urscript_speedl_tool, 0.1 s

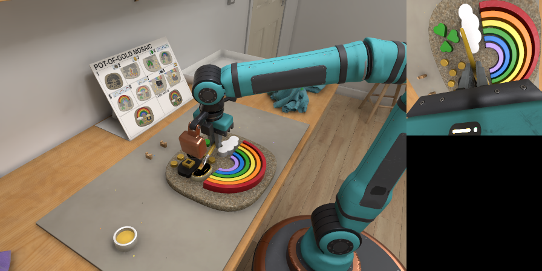R 52 543 752, 13 97 20, 83 0 -56, 10. Camera 645, 1 57 82, 100 -2 0

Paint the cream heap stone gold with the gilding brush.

speedl(in_tool([-0.010, 0.000, -0.002, 0.00, 0.00, 0.00]), a=5)
rq_move(240)
